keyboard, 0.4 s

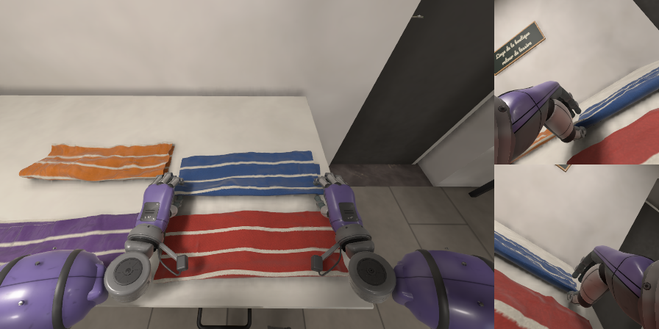R 193 451 261, -5 71 70, 2 -70 71, 27, tips 15 26 124, 21 68 125, 4 68 125, -13 69 122. L -184 451 262, 5 71 70, 2 70 -71, 27, tips 15 -26 124, 21 -68 126, 4 -68 125, -13 -69 122. Base. Head 0 52. Camera 1279, 0 79 62, 100 0 0

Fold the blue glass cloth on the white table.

R> d30 r12 s8 k10 z10 thumb 0 -4 0 index 0 4 0 middle 0 4 0 ring 0 4 0 L> a30 r12 s8 k10 z10 thumb 0 4 0 index 0 -4 0 middle 0 -3 0 ring 0 -3 0
